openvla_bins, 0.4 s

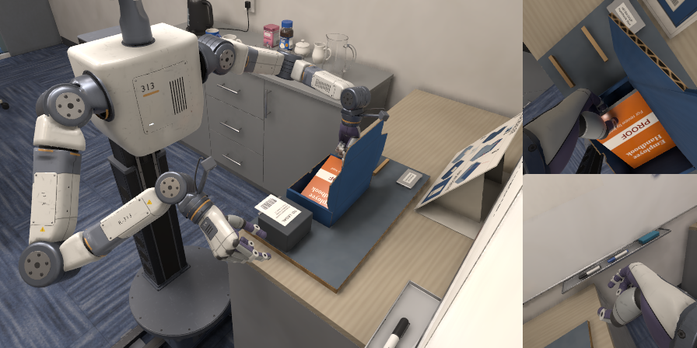R 4 150 777, 84 34 43, 14 62 -77, 27, tips 15 18 124, 16 76 125, 6 43 74, -10 40 66, -21 39 59. L 270 -30 1213, -43 90 -4, -47 -26 -84, 0, tips 22 -47 122, 14 -69 126, 7 -45 63, -10 -43 56, -22 -42 51. Camera 1663, 1 -78 -63

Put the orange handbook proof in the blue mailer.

128 128 128 128 128 128 71 128 128 128 128 128 128 128 128 128 128 128 128 128 128 128 130 126 128 128 128 128 0 128 135 130 127 116 130 128 128 128 128 128 128 128 128 128
